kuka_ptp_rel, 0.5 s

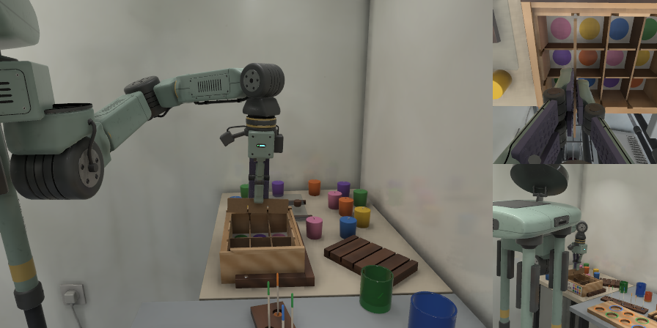R joints -61 104 76 123 69 97 140, 599 -11 123, -5 2 -100, -40 -92 0, 1. Torso joints 618. Base. Camera 301 -653 386, 37 89 -26, 92 -40 -4

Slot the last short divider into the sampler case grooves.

PTP_REL {A1 0.21, A2 -1.32, A3 2.22, A4 0.82, A5 2.26, A6 -1.28, A7 -0.30}
GRIP(0.0)
